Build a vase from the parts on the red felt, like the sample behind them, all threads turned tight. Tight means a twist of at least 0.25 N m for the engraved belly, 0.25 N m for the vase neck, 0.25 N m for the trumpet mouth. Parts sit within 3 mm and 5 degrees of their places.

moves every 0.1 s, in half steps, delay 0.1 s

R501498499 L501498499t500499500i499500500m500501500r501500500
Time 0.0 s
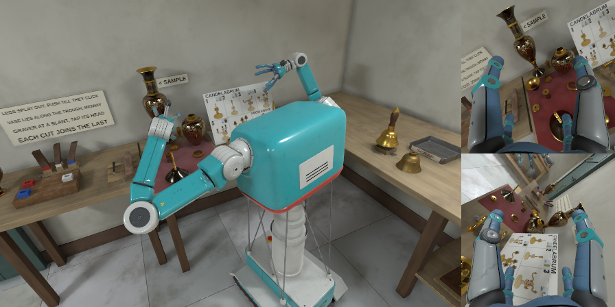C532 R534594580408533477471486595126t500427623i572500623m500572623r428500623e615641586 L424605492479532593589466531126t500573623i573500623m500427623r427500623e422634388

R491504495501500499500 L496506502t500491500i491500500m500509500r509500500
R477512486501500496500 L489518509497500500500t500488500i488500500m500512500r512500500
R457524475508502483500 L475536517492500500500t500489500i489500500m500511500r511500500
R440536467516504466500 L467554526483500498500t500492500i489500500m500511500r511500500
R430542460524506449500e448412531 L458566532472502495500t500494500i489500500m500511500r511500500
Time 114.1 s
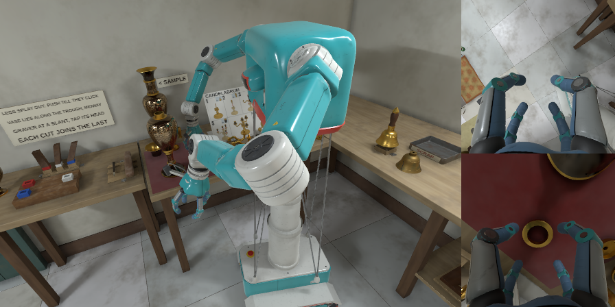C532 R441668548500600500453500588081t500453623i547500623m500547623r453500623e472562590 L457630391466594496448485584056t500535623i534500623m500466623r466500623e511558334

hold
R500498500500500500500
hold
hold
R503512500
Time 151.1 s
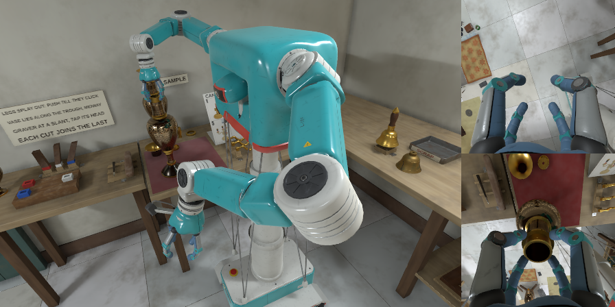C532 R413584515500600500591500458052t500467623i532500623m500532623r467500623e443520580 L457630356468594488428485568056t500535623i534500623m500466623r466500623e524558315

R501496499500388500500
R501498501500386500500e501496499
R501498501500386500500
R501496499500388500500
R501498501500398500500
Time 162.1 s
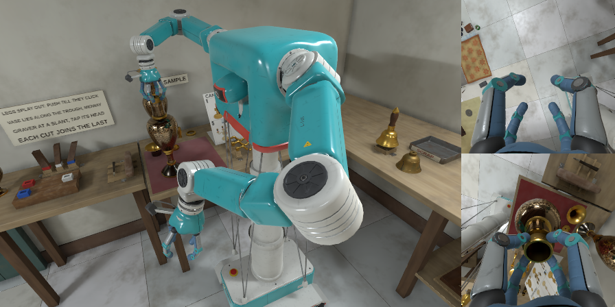C532 R413585514500600500507500600039t500474622i526500622m500526622r474500622e443519579 L457630356468594488428485568056t500535623i534500623m500466623r466500623e524558315

hold
R500496500499494501500t500509497i486499495m500487495r513499495
R500496500499484501500t500503499i495500499m500495499r505500499
R500496500500464500500t500499500i501500500m500501500r499500500
R500498500501442501500t500498500i502500500m500502500r498500500
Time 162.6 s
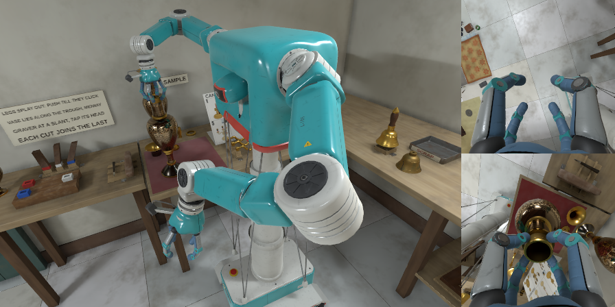C532 R413585514500600500500500600040t500474623i527500623m500527623r473500623e443519580 L457630356468594488428485568056t500535623i534500623m500466623r466500623e524558315

R500498500501416501500t500497500i503500500m500503500r497500500
R501498501501396499500t500497500i503500500m500503500
R501496501501388499500i503500500r498500500
R503498500500386500500
R503498500501386501500t500499500i502500500m500501500r498500500e501494499
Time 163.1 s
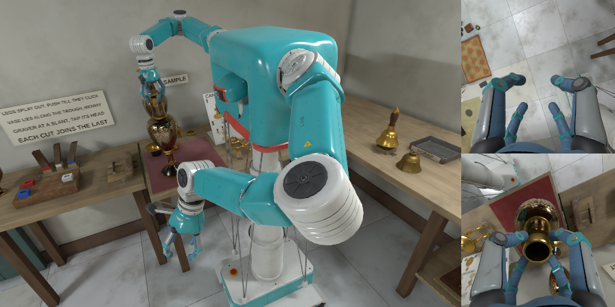C532 R413585514500600500423500564048t500470623i530500623m500531623r470500623e442520580 L457630356468594488428485568056t500535623i534500623m500466623r466500623e524558315

R501496501501386501500t500498500i502500500m500501500
R501496501503386500500m500501500
R501498501501386499500m500501500r499500500
R500498500501386499500
R500496500500386500500
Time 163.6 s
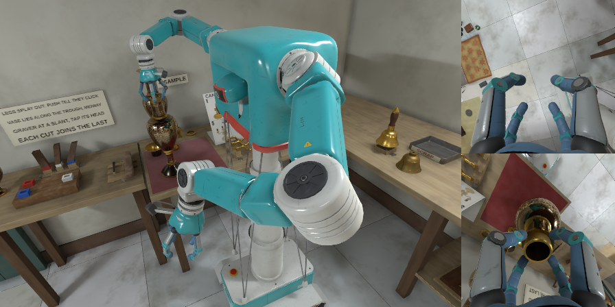C532 R413585514500600500406500465051t500468623i532500623m500532623r468500623e443520580 L457630356468594488428485568056t500535623i534500623m500466623r466500623e524558315

R503498500501384501500
R503498500501384501500
R503496500501386499500
R501496501501386499500e500498500
R501498501501386501500
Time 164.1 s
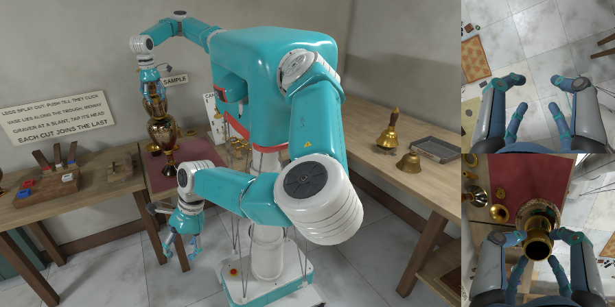C532 R413585514500600500484500401051t500468623i532500623m500532623r468500623e442521580 L457630356468594488428485568056t500535623i534500623m500466623r466500623e524558315

R501498501501386501500
R501496501501388499500
R500496500501386499500
R501498499500386500500
R503498500500386500500e500496497
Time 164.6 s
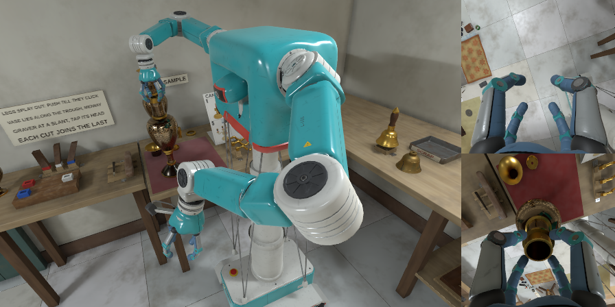C532 R413585514501600500579500438051t500468623i532500623m500532623r468500623e442521580 L457630356468594488428485568056t500535623i534500623m500466623r466500623e524558315

R501498501501386501500
R501496501501386501500
R501498501500388500500
R500498500500388500500
R500498500500386500500
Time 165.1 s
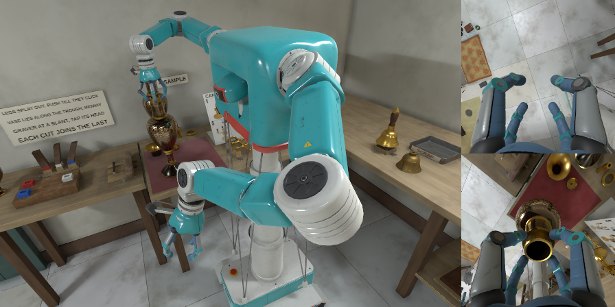C532 R413585514500600500593500538051t500468623i532500623m500532623r468500623e442521580 L457630356468594488428485568056t500535623i534500623m500466623r466500623e524558315

R503498500501394501500
R503498500500432500500
hold
R501496501500496500500
hold
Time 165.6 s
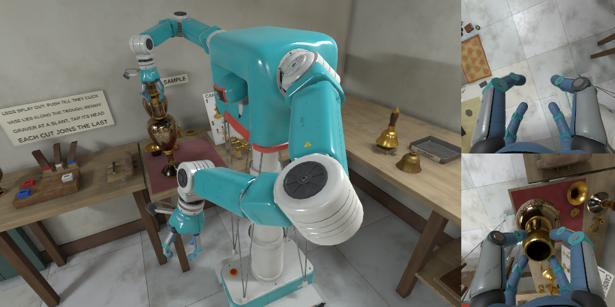C532 R413585514500600500553500585051t500468623i532500623m500532623r468500623e442522580 L457630356468594488428485568056t500535623i534500623m500466623r466500623e524558315

R500498500500502500500t500503500i496500500m500496500r504500500
R500498500500508500500t500510500i489500500m500489500r511500500
R500500500500518500500t500508498i488500497m500488497r512500497
R501500501500538500500t500501500i498500500m500500501r502500500
R501500501500558500500t500507498i489500496m500487496r512500496
R500502500500576500500t500520491i471500485m500470484r530500485
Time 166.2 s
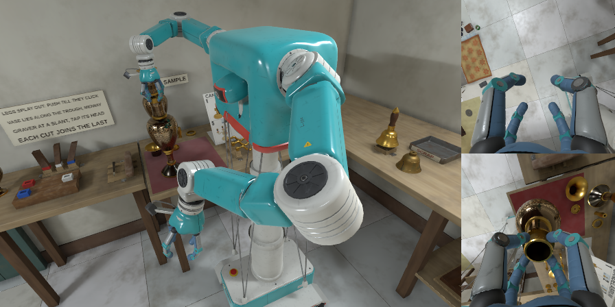C532 R413585514500600500565500576041t500473622i527500623m500528623r473500623e442522580 L457630356468594488428485568056t500535623i534500623m500466623r466500623e524558315

R500506500500590500500t500531481i458500469m500457468r542500469
R500508500499596501500t500531480i457500467m500456466r543500467
R500508500499598501500
R500506500500598500500i458500468
R500506500499596499500
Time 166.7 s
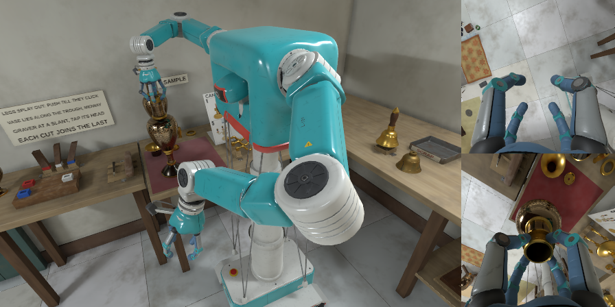C532 R413586514500600500600500505037t500476622i525500622m500526622r475500622e442522580 L457630356468594488428485568056t500535623i534500623m500466623r466500623e524558315

R500508500499596499500
R501508499499598499500
R501506499500596500500
R501506499500596500500
R501508499499596499500
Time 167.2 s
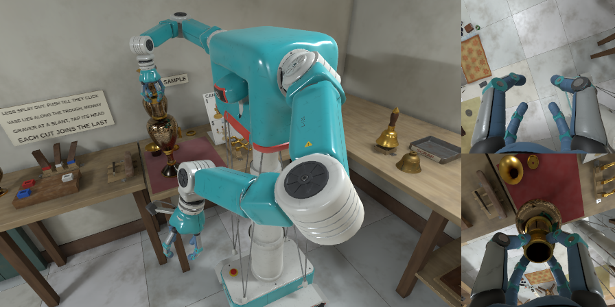C532 R413586515500600500566500425037t500476622i525500622m500526622r475500622e442522580 L457630356468594488428485568056t500535623i534500623m500466623r466500623e524558315

R501508499497596500500
R501506499499596501500
R500506497500596500500
R500506497499598499500
R499506499497598500500
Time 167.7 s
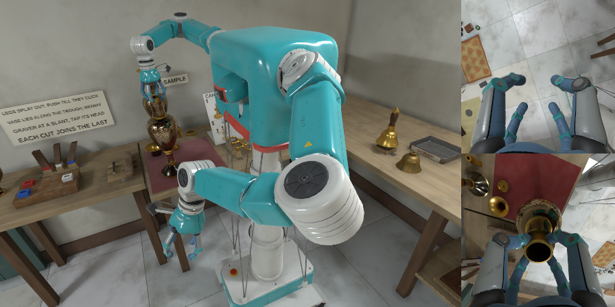C532 R413586515500600500483500401037t500476622i525500621m500526622r475500622e442523580 L457630356468594488428485568056t500535623i534500623m500466623r466500623e524558315

R499506499497596500500
R499506499500588500500
R499506499500574500500
R499506499499562501500
R499506499499556501500
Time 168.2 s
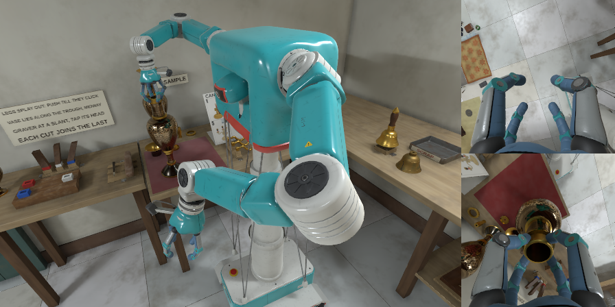C532 R413586514500600500416500446037t500476622i525500621m500526622r475500622e442523580 L457630356468594488428485568056t500535623i534500623m500466623r466500623e524558315

R499506499499554501500
R499504499499556499500
R499506499499556499500i458500470
R499506499499556501500
R499506499499556501500
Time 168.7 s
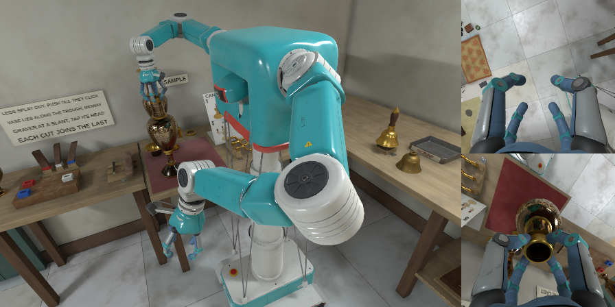C532 R413586514501600500400501495037t500476621i525500621m500526622r475500622e442523580 L457630356468594488428485568056t500535623i534500623m500466623r466500623e524558315

R499506501500556500500
R499506501500550500500
R499506501500536500500
R499506501500524500500
R499506501500520500500
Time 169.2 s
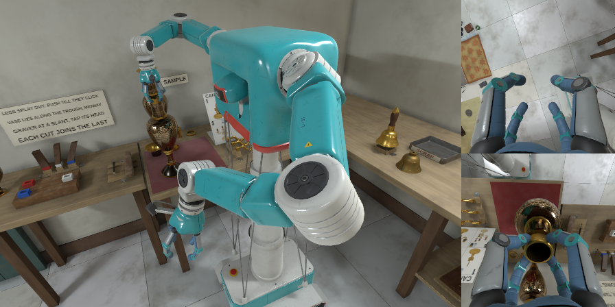C532 R413586514500600500408500539037t500476621i525500622m500526622r475500622e442523580 L457630356468594488428485568056t500535623i534500623m500466623r466500623e524558315

R499506501500520500500
R499506501500520500500
R499498501500500500500
hold
hold
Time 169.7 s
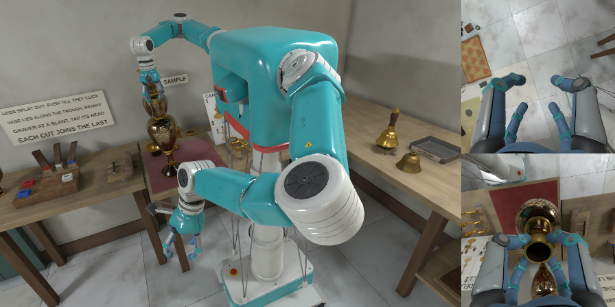C532 R413586514501600500413501550037t500476621i525500622m500526622r475500622e442523580 L457630356468594488428485568056t500535623i534500623m500466623r466500623e524558315

hold
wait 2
R500502500500502500500
R500504500500508500500
R499506501500516500500
R499508501500522500500
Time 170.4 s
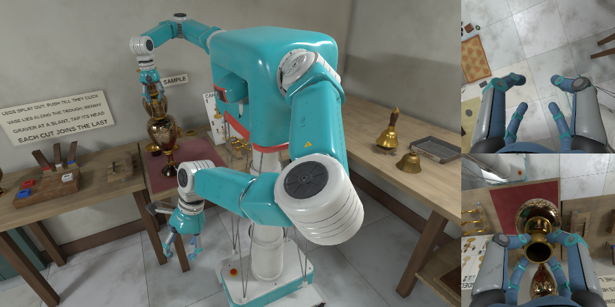C532 R413586514501600500414501551037t500476621i525500622m500526622r475500622e442523580 L457630356468594488428485568056t500535623i534500623m500466623r466500623e524558315

R499508501500526500500
R499510501500528500500
R499510501500524500500
hold
hold
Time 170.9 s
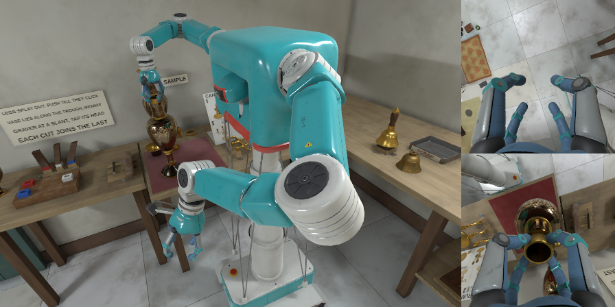C532 R413586514500600499425500566037t500476621i525500622m500526622r475500622e442523580 L457630356468594488428485568056t500535623i534500623m500466623r466500623e524558315

hold
R501510501500506500500
R501512501500512500500
R501512501501516499500
R501512501501516499500
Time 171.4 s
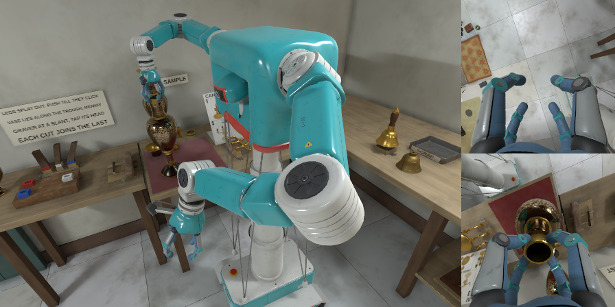C532 R413586514499600499429500570037t500476621i525500622m500526622r475500622e442523580 L457630356468594488428485568056t500535623i534500623m500466623r466500623e524558315

R500512503499514499500
hold
hold
R500504503501504499500t500523488i467501482m500466480r533501481
R502496504t500507497i489500496m500489496r511500496
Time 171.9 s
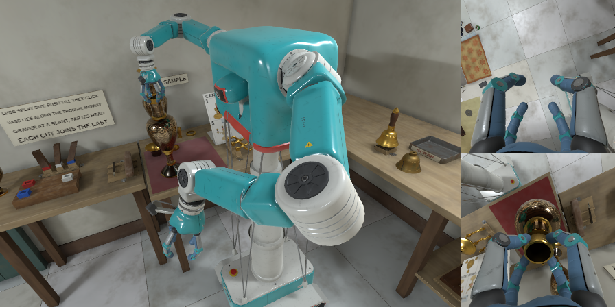C532 R413586514500600499432501573037t500476621i525500622m500526622r475500622e442523580 L457630356468594488428485568056t500535623i534500623m500466623r466500623e524558315

R501496501t500499500i501500500m500501500r499500500
R501494501t500498500i502500500m500502500r498500500
R503492503t500497500i502500500m500503500r498500500
R501488501t500496500i504500500m500504500r496500500
R501484501t500485500i514500500m500513500r486500500
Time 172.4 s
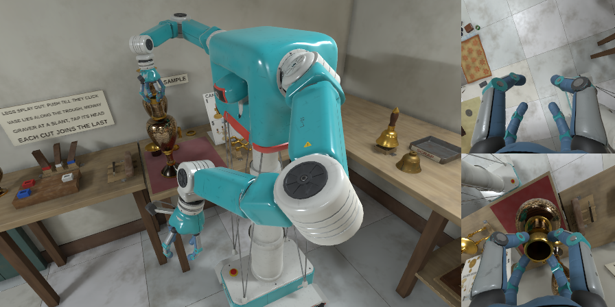C532 R413585514500600500433501574044t500472622i529500623m500529623r472500622e442523580 L457630356468594488428485568056t500535623i534500623m500466623r466500623e524558315

R501478501t500482501i520500500m500518500r481500500
R503468503t500485501i516500500m500515500r484500500
R503460508i509500500
R506458534500498506500
R510464565502494513500
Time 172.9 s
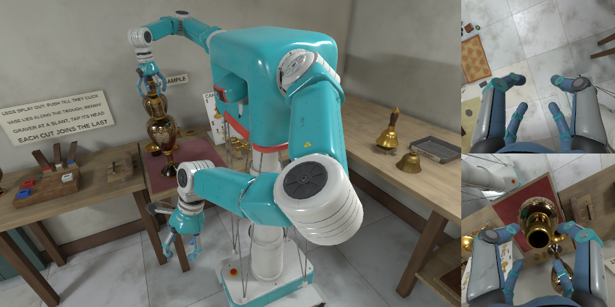C532 R413578516500600500433500574080t500453623i547500623m500546623r454500623e444521581 L457630356468594488428485568056t500535623i534500623m500466623r466500623e524558315

R516486587505492521500t500499500
R518508597509490528500
R516524596516488529500
R513532596519488526500
R512538595520488517500e581472503
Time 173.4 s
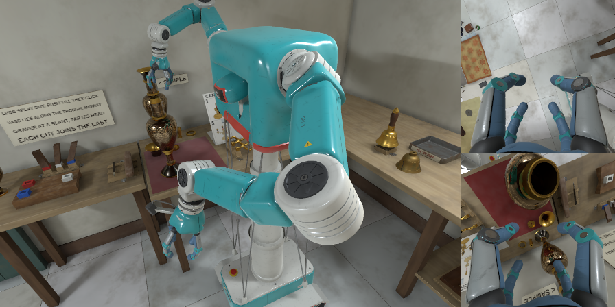C532 R416578540477597507429479567081t500453623i547500623m500547623r453500623e471510589 L457630356468594488428485568056t500535623i534500623m500466623r466500623e524558315

R512540597519488507500e561480497
R512540600517488500500
R512540597515488495500
R512540597514486491500
R512542600513486490500
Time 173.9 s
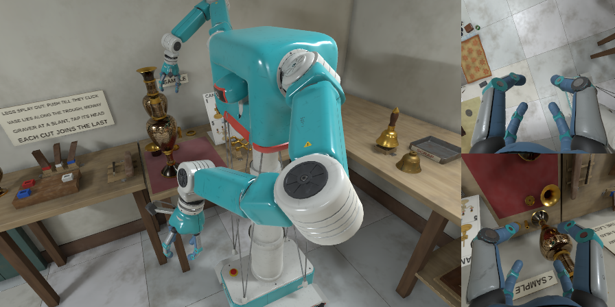C532 R419590566473594518423467554081t500452623i547500623m500547623r453500623e487503588 L457630356468594488428485568056t500535623i534500623m500466623r466500623e524558315

R512542600510488490500
R512540597508488489500
R510544593498488482500
R509548586488488475500e472524512
R506554581481488474500
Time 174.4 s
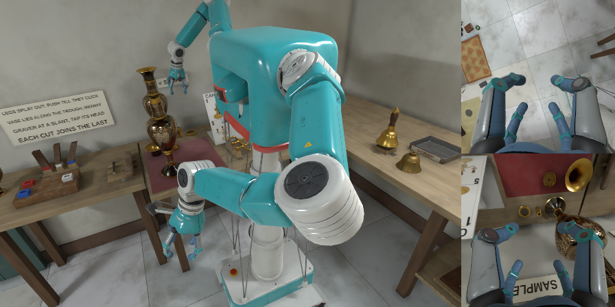C532 R422602592483597519413476544081t500452623i547500623m500547623r453500623e486502588 L457630356468594488428485568056t500535623i534500623m500466623r466500623e524558315

R506560572478488474500
R506570564480490478500
R505582558481490482500
R504592548
R504598537497496497500
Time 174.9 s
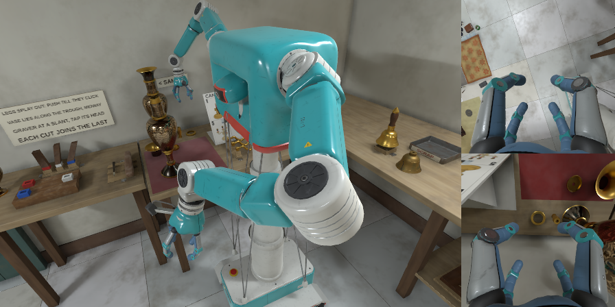C532 R424622610502600501407502537081t500452623i547500623m500547623r453500623e471514591 L457630356468594488428485568056t500535623i534500623m500466623r466500623e524558315

R505602524
R502604513
R500604506
R501604501e466592495
R501592499e487588499 Le500500500
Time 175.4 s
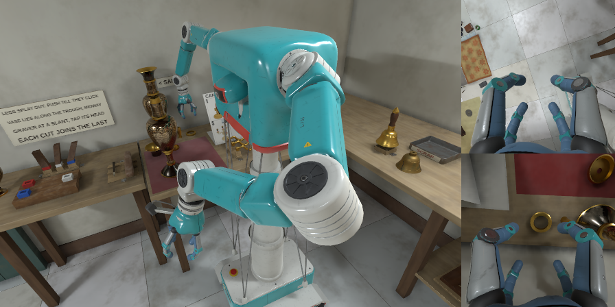C532 R424650615503600501407503536081t500452623i547500623m500547623r453500623e453533589 L457630356468594488428485568056t500535623i534500623m500466623r466500623e524558315

R503576500e499578499
R501554501e506560500
R503536500
R500516500
R499504499
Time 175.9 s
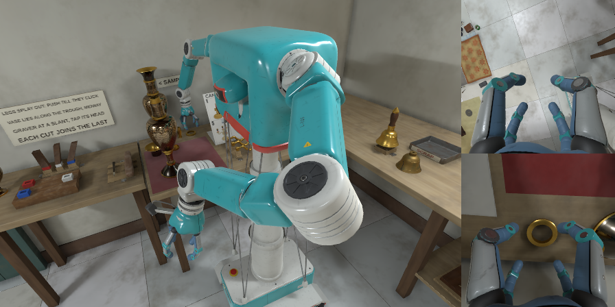C532 R425667614503600501407503536081t500452623i547500623m500547623r453500623e452551589 L457630356468594488428485568056t500535623i534500623m500466623r466500623e524558315

hold
hold
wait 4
R496512499e506520500
R494530497e508540497
R499542499e508554494
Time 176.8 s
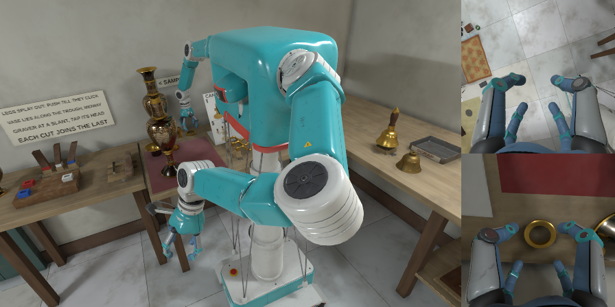C532 R424669614503600501407502536081t500452623i547500623m500547623r453500623e453554589 L457630356468594488428485568056t500535623i534500623m500466623r466500623e524558315

R499544499500502500500
R501536499
R501524499
R500512500
hold
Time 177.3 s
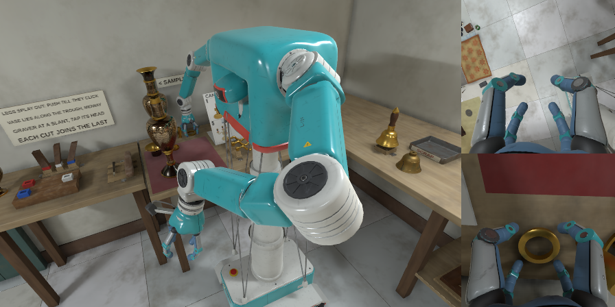C532 R423679614503600501407503537081t500452623i547500623m500547623r453500623e454566586 L457630356468594488428485568056t500535623i534500623m500466623r466500623e524558315

hold
Rt500504500i495500500m500495500r505500500
Rt500512500i488500500m500488500r512500500
Rt500512500i488500500
Rt500509499i487500499m500487499r513500499
Rt500521494i470500490m500470490r530500490
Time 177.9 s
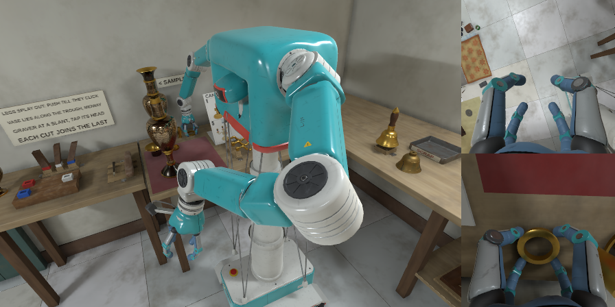C532 R423679614503600501407502537063t500462623i538500623m500539623r462500623e454566586 L457630356468594488428485568056t500535623i534500623m500466623r466500623e524558315

Rt500531486i457500478m500457478r543500478
R501494501t500529488i459500480m500459480r540500480
R501478501t500525490i463500483m500463483r536500483
R500458500t500522492i467500486m500466486r533500486
R500432500499496501500t500520493i469500488m500469488r531500488
R500410500499492501500t500519494i471500489m500470489r529500489
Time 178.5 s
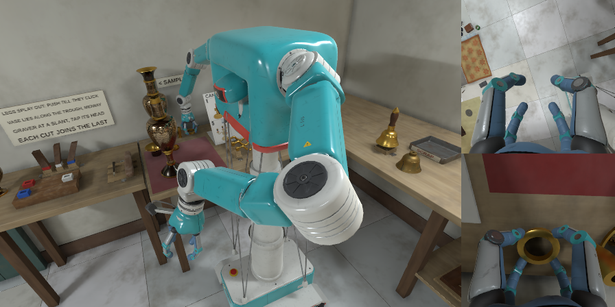C532 R423675614503600501407502537059t500464623i536500623m500537623r464500622e454562588 L457630356468594488428485568056t500535623i534500623m500466623r466500623e524558315

R500396500500490500500i472500490m500471490r528500490
R501388499499490499500t500518494m500472490
R500386497499488499500i473500490r527500490
R498386493500484500500m500473490
R500388483500484500500
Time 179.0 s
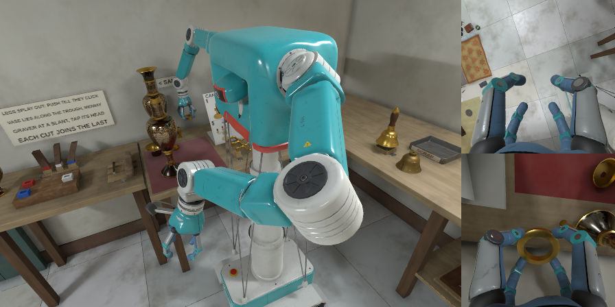C532 R423648613503600500404502529059t500464623i537500623m500537623r464500622e458535592 L457630356468594488428485568056t500535623i534500623m500466623r466500623e524558315

R498390473500484500500
R496396460500482500500
R496400449500482500500
R496408438499480499500
R494416428499480499500
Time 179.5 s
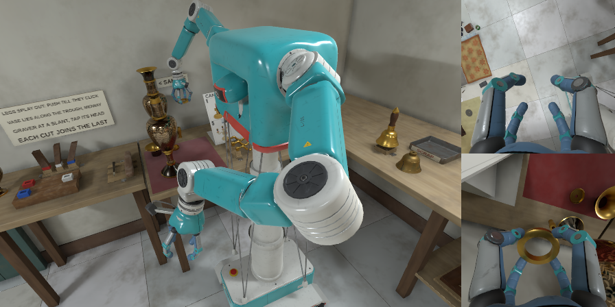C532 R422619605502600501401502513059t500464622i537500623m500537623r464500622e466511588 L457630356468594488428485568056t500535623i534500623m500466623r466500623e524558315

R491426420500480500500
R490432413500480500500
R491438405500480500500
R492444404500480500500
R492446404500480500500
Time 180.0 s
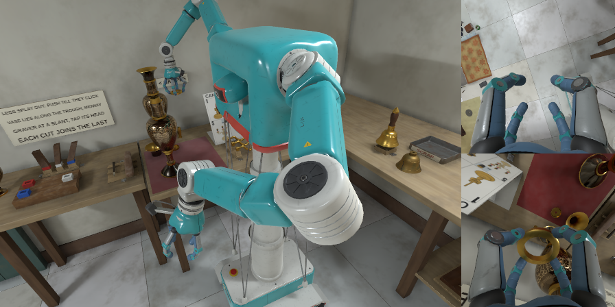C532 R420600582502600502400502493059t500464622i537500623m500537623r464500622e473498583 L457630356468594488428485568056t500535623i534500623m500466623r466500623e524558315

R490446404497480500500
R490446404497482500500
R491446403500482500500
R491446403500482500500
R491444400499482499500
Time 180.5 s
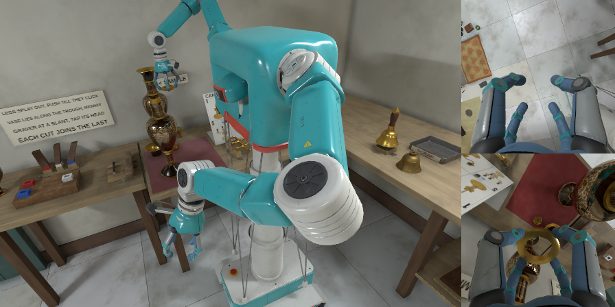C532 R417586556502600502403502475059t500464622i537500623m500537623r464500622e473496582 L457630356468594488428485568056t500535623i534500623m500466623r466500623e524558315

R491448400499484499500
R491450403499484499500
R491458405497488500500e400636518
R490468410499490501500e384638488
R491490417501490501500
